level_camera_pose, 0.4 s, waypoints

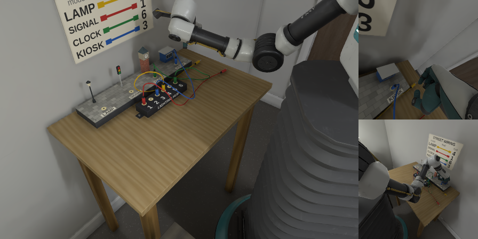R 26 512 981, 2 100 7, 24 -8 97, 7, tips 17 31 106, 18 63 108, 7 44 74, -10 40 66, -22 39 59. Base. Camera 633, -1 69 73, 100 1 0
R507628495502600507524492597007t500500500i500500500m500500500r500500500l500500500 B500500500

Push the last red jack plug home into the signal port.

R519625493520597513497488599007m500500499l500500499
